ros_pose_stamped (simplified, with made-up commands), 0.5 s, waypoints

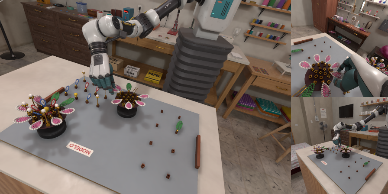R 538 -470 127, -3 35 -94, 99 11 1, 12, tips 16 28 124, 16 65 126, 7 44 70, -10 40 62, -22 39 57. Base. Camera 1015 -361 475, -80 5 -60, -7 98 16
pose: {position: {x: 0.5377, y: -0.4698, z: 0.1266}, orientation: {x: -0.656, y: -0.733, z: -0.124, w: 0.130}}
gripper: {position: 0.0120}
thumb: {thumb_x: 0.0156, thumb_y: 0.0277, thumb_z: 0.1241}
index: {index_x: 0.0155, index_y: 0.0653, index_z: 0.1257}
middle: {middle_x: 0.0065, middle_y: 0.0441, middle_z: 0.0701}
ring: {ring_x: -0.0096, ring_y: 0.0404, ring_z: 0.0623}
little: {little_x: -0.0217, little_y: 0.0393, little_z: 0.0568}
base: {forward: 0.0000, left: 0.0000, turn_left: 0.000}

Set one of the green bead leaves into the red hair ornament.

pose: {position: {x: 0.5367, y: -0.4709, z: 0.1225}, orientation: {x: -0.656, y: -0.733, z: -0.124, w: 0.130}}
gripper: {position: 0.0000}
thumb: {thumb_x: 0.0160, thumb_y: 0.0309, thumb_z: 0.1234}
index: {index_x: 0.0158, index_y: 0.0626, index_z: 0.1251}
middle: {middle_x: 0.0064, middle_y: 0.0439, middle_z: 0.0707}
ring: {ring_x: -0.0097, ring_y: 0.0405, ring_z: 0.0630}
little: {little_x: -0.0213, little_y: 0.0393, little_z: 0.0577}
